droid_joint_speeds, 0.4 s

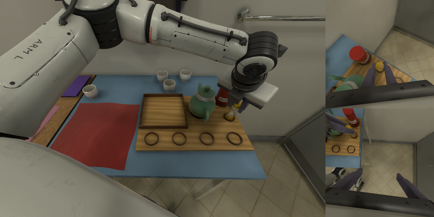R joints 126 77 -96 118 105 -98 26, 395 -339 959, 24 7 -97, 30 -95 0, 128. L joints 108 6 -104 88 83 -63 61, 538 -89 859, 44 -21 -87, -44 -90 0, 27. Torso joints 220. Base. Camera 142 32 1188, 62 27 -74, 41 -91 0

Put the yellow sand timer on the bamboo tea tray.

[0.00, 0.00, 0.00, 0.00, 0.00, 0.00, 0.00, 0.00, -0.01, 0.00, -0.01, 0.00, -0.01, 0.01, 0.01, 0.47, 0.000, 0.000, 0.000, 0.000]
